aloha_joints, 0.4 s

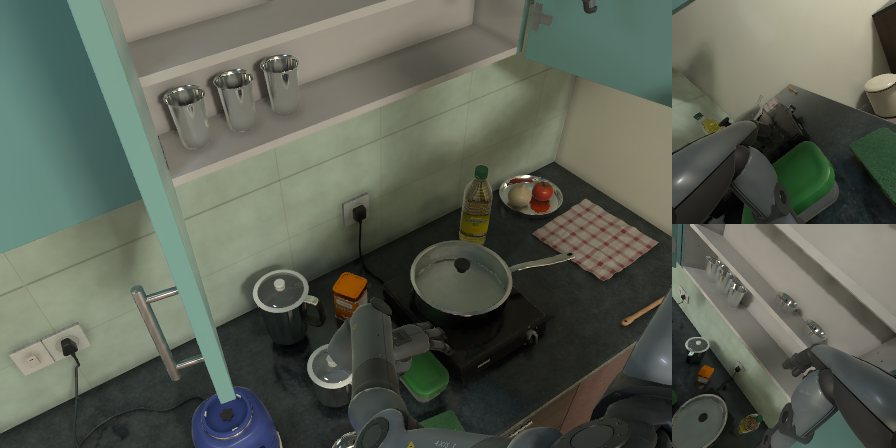R joints 53 121 -18 114 114 -78 28, 468 -380 728, 0 0 -100, 100 0 0, 96, tips 17 -13 122, 29 106 123, 6 107 125, -18 107 121. L joints 43 12 -63 53 103 -53 -88, 471 -84 66, -7 -22 -97, 28 93 -23, 96, tips 17 20 118, 30 -113 120, 6 -114 121, -19 -113 117. Torso joints 802. Camera 110 483 1093, 52 -52 -68, -74 -67 -6
[0.756, 0.211, -1.104, 0.933, 1.796, -0.926, -1.528, 1.00, 0.017, 0.020, 0.118, 0.030, -0.113, 0.120, 0.006, -0.114, 0.121, -0.019, -0.113, 0.117, 0.923, 2.105, -0.309, 1.989, 1.989, -1.360, 0.485, 1.00, 0.017, -0.013, 0.122, 0.029, 0.106, 0.123, 0.006, 0.107, 0.125, -0.018, 0.107, 0.121, 0.802]

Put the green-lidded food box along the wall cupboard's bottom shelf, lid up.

[0.778, 0.063, -1.047, 0.646, 1.815, -0.964, -1.695, 1.00, 0.017, 0.017, 0.120, 0.030, -0.111, 0.122, 0.006, -0.111, 0.123, -0.019, -0.112, 0.118, 0.918, 2.097, -0.307, 1.983, 1.983, -1.362, 0.484, 1.00, 0.017, -0.013, 0.122, 0.029, 0.106, 0.124, 0.006, 0.107, 0.125, -0.018, 0.107, 0.121, 0.802]
